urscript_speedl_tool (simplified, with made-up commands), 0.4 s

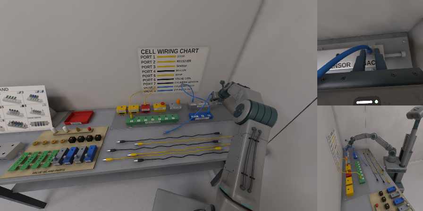R 456 500 736, -6 80 60, 100 0 9, 20. Base. Head 14 37. Camera 579, 0 61 79, 100 0 0

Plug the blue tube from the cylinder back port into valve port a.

speedl(in_tool([0.001, -0.001, -0.016, 0.00, 0.00, 0.00]), a=5)
rq_move(194)
set_base([0.000, 0.000, 0.000])
set_head([0.00, 0.00])
